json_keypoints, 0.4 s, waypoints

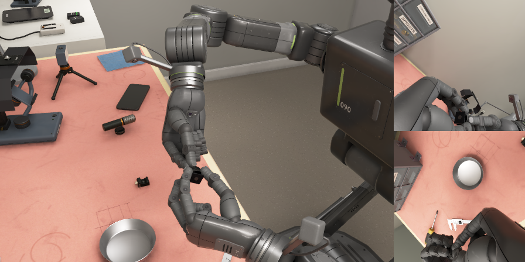R 590 101 219, 16 97 -16, 26 -20 -95, 0, tips 12 42 123, 17 48 123, 6 44 68, -10 40 61, -21 40 55. L 591 132 215, -12 -97 19, -99 12 -1, 14, tips 16 -30 124, 24 -57 125, 6 -60 124, -10 -43 56, -22 -42 51. Camera 771 526 616, -34 -74 -58, -91 42 0
{"right": {"points": [571.1, -15.6, 237.4, 587.5, 103.4, 228.0, 592.8, 99.5, 209.1], "thumb": [12.0, 41.9, 122.5], "index": [17.4, 48.2, 123.5], "middle": [6.4, 43.7, 67.9], "ring": [-10.1, 40.2, 60.6], "little": [-21.1, 39.6, 54.7]}, "left": {"points": [606.1, 248.7, 192.2, 574.9, 133.7, 214.5, 608.1, 129.6, 214.7], "thumb": [16.4, -29.7, 124.2], "index": [24.0, -56.7, 125.2], "middle": [6.2, -59.8, 123.8], "ring": [-10.1, -42.6, 56.2], "little": [-21.9, -41.8, 50.7]}}

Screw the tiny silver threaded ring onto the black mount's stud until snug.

{"right": {"points": [570.0, -13.5, 235.7, 585.3, 105.5, 226.2, 590.6, 101.7, 207.3], "thumb": [16.6, 57.1, 117.2], "index": [19.3, 35.3, 117.7], "middle": [6.5, 43.4, 70.5], "ring": [-10.0, 40.0, 62.5], "little": [-21.2, 39.5, 56.8]}, "left": {"points": [607.3, 249.3, 192.3, 583.6, 133.4, 214.9, 603.7, 131.1, 215.1], "thumb": [16.4, -54.9, 115.1], "index": [21.4, -47.6, 121.7], "middle": [5.3, -48.0, 118.8], "ring": [-10.6, -42.1, 55.9], "little": [-21.5, -41.8, 50.6]}}
